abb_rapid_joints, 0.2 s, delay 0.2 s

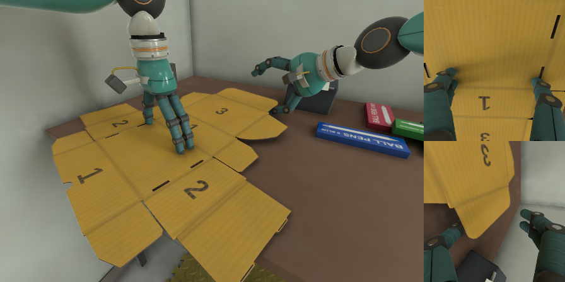R joints 82 43 -74 73 90 -17 -14, 681 -13 838, 52 66 -54, 33 42 84, 90, tips 0 -54 145, 12 53 147, -12 53 146. L joints 76 57 -63 98 76 -84 -67, 495 196 796, 0 -1 -100, 56 83 0, 126, tips 0 76 145, 12 -74 146, -12 -74 147. Torso joints 439. Base. Head 13 34. Camera 188 19 996, 81 19 -56, 23 -97 0
T_ROB_R: MoveAbsJ [82.2,43.3,-74.5,72.6,90.4,-17.4,-13.9], vmax, fine, tool0;
T_ROB_R: g_MoveTo 89.8;
T_ROB_R: Set_thumb [0.0,-53.9,145.4];
T_ROB_R: Set_index [11.5,52.8,146.8];
T_ROB_R: Set_middle [-11.5,53.1,146.3];
T_ROB_L: MoveAbsJ [76.5,56.7,-63.4,98.0,76.5,-84.2,-67.0], vmax, fine, tool0;
T_ROB_L: g_MoveTo 126.1;
T_ROB_L: Set_thumb [0.0,75.6,145.3];
T_ROB_L: Set_index [11.5,-73.9,146.5];
T_ROB_L: Set_middle [-11.5,-73.8,146.6];
Set_torso [439.0];
Set_base [0.0,0.0,0.0];
Set_head [13.0,33.9];

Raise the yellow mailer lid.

T_ROB_R: MoveAbsJ [88.1,47.0,-76.6,78.9,84.1,-19.4,-1.6], vmax, fine, tool0;
T_ROB_R: g_MoveTo 92.0;
T_ROB_R: Set_thumb [0.0,-56.3,145.3];
T_ROB_R: Set_index [11.5,52.4,146.3];
T_ROB_L: MoveAbsJ [75.8,56.3,-64.2,97.6,75.4,-83.4,-67.8], vmax, fine, tool0;
T_ROB_L: g_MoveTo 117.6;
T_ROB_L: Set_thumb [0.0,67.6,148.4];
T_ROB_L: Set_index [11.5,-65.9,150.5];
T_ROB_L: Set_middle [-11.5,-68.0,149.4];
Set_torso [437.1];
Set_base [0.1,0.1,0.0];
